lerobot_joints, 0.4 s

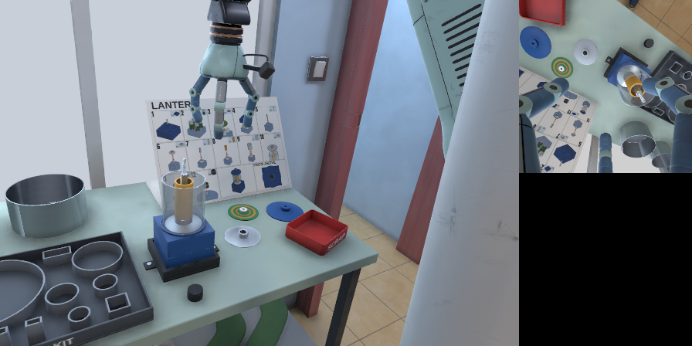R joints -11 21 83 -1 71 -82, 516 94 301, 0 0 -100, -5 100 0, 99, tips 0 -58 146, 50 29 147, -50 29 146. Torso joints 309. Camera -107 358 503, 79 -46 -41, -46 -88 10
{"j1.pos": -10.7, "j2.pos": 20.7, "j3.pos": 82.9, "j4.pos": -1.3, "j5.pos": 71.2, "j6.pos": -81.9, "grip.pos": 70, "thumb_x.pos": 0.0, "thumb_y.pos": -57.7, "thumb_z.pos": 146.4, "index_x.pos": 50.0, "index_y.pos": 29.1, "index_z.pos": 146.6, "middle_x.pos": -49.8, "middle_y.pos": 28.7, "middle_z.pos": 146.5, "t1.pos": 308.9}

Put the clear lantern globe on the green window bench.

{"j1.pos": -18.0, "j2.pos": 21.3, "j3.pos": 79.3, "j4.pos": -1.6, "j5.pos": 74.7, "j6.pos": -74.7, "grip.pos": 70, "thumb_x.pos": 0.0, "thumb_y.pos": -57.9, "thumb_z.pos": 146.4, "index_x.pos": 50.2, "index_y.pos": 29.3, "index_z.pos": 146.6, "middle_x.pos": -50.0, "middle_y.pos": 28.6, "middle_z.pos": 146.3, "t1.pos": 308.9}
